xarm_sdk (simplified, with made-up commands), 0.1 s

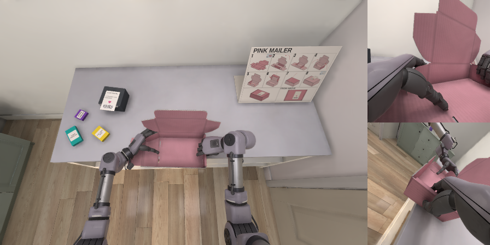R 360 -122 817, 2 5 -100, 2 100 5, 15, tips 25 52 119, 25 94 127, 5 69 130, -13 69 125, -32 68 112. L 428 129 807, 13 -81 -57, -91 13 -40, 94, tips 28 7 124, 25 -101 125, 5 -104 125, -16 -103 122, -39 -100 104. Base. Camera 216 -2 1605, 36 -1 -93, -3 -100 0
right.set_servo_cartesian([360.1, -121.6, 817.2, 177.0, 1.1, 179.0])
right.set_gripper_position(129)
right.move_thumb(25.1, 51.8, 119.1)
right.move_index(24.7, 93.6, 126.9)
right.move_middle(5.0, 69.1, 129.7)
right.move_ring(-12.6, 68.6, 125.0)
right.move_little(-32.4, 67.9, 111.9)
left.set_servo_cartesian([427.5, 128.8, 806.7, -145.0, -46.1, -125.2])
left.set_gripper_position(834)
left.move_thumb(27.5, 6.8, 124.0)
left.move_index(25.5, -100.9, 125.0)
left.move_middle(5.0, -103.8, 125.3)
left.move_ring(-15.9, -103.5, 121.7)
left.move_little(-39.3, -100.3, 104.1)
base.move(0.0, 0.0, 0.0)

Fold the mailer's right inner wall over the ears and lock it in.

right.set_servo_cartesian([361.5, -120.8, 815.2, 174.1, 5.6, 177.8])
right.set_gripper_position(0)
right.move_thumb(26.0, 70.2, 107.7)
right.move_index(24.3, 93.9, 127.2)
right.move_middle(5.0, 57.0, 126.0)
right.move_ring(-11.8, 59.1, 122.3)
right.move_little(-31.4, 60.3, 111.0)
left.set_servo_cartesian([422.6, 127.5, 795.2, -142.8, -43.9, -126.8])
left.set_gripper_position(850)
left.move_thumb(3.6, 12.5, 120.1)
left.move_index(25.5, -99.3, 126.1)
left.move_middle(5.0, -104.1, 125.4)
left.move_ring(-16.1, -103.5, 121.7)
left.move_little(-39.8, -100.2, 104.1)
